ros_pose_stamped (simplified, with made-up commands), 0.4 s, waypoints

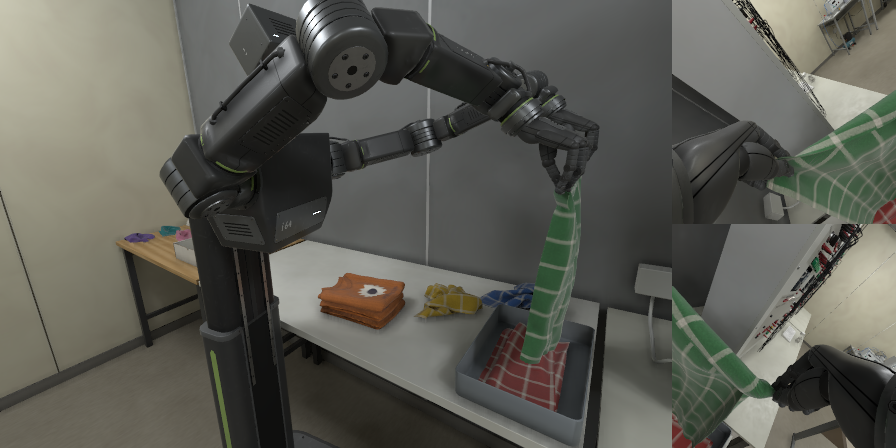R 599 68 452, 10 4 -99, 98 -16 10, 0, tips 13 37 104, 20 44 106, 4 35 104, -11 39 102, -24 40 92. L 650 311 472, 9 -2 -100, -98 20 -9, 0, tips 12 -40 104, 17 -47 107, 1 -41 107, -11 -38 102, -23 -40 91. Base. Camera 527 -567 547, -47 84 -25, 88 47 -6
right_pose: {position: {x: 0.5995, y: 0.0677, z: 0.4518}, orientation: {x: 0.761, y: 0.646, z: 0.053, w: 0.019}}
right_gripper: {position: 0.0000}
right_thumb: {thumb_x: 0.0128, thumb_y: 0.0375, thumb_z: 0.1044}
right_index: {index_x: 0.0200, index_y: 0.0444, index_z: 0.1062}
right_middle: {middle_x: 0.0037, middle_y: 0.0353, middle_z: 0.1043}
right_ring: {ring_x: -0.0106, ring_y: 0.0386, ring_z: 0.1024}
right_little: {little_x: -0.0235, little_y: 0.0396, little_z: 0.0917}
left_pose: {position: {x: 0.6501, y: 0.3106, z: 0.4717}, orientation: {x: -0.633, y: 0.773, z: -0.036, w: 0.030}}
left_gripper: {position: 0.0000}
left_thumb: {thumb_x: 0.0119, thumb_y: -0.0400, thumb_z: 0.1044}
left_index: {index_x: 0.0175, index_y: -0.0473, index_z: 0.1068}
left_middle: {middle_x: 0.0013, middle_y: -0.0409, middle_z: 0.1070}
left_ring: {ring_x: -0.0105, ring_y: -0.0380, ring_z: 0.1022}
left_little: {little_x: -0.0228, little_y: -0.0397, little_z: 0.0914}
base: {forward: 0.0000, left: 0.0000, turn_left: 0.000}

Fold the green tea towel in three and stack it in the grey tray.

right_pose: {position: {x: 0.6042, y: 0.0662, z: 0.4313}, orientation: {x: 0.763, y: 0.645, z: 0.050, w: 0.015}}
right_gripper: {position: 0.0003}
right_thumb: {thumb_x: 0.0142, thumb_y: 0.0518, thumb_z: 0.0986}
right_index: {index_x: 0.0171, index_y: 0.0329, index_z: 0.1022}
right_middle: {middle_x: 0.0039, middle_y: 0.0338, middle_z: 0.1035}
right_ring: {ring_x: -0.0106, ring_y: 0.0385, ring_z: 0.1024}
right_little: {little_x: -0.0235, little_y: 0.0404, little_z: 0.0917}
left_pose: {position: {x: 0.6549, y: 0.3101, z: 0.4620}, orientation: {x: -0.633, y: 0.773, z: -0.033, w: 0.026}}
left_thumb: {thumb_x: 0.0174, thumb_y: -0.0702, thumb_z: 0.0879}
left_index: {index_x: 0.0163, index_y: -0.0268, index_z: 0.0977}
left_middle: {middle_x: 0.0048, middle_y: -0.0295, middle_z: 0.1005}
left_ring: {ring_x: -0.0105, ring_y: -0.0385, ring_z: 0.1021}
left_little: {little_x: -0.0227, little_y: -0.0404, little_z: 0.0922}
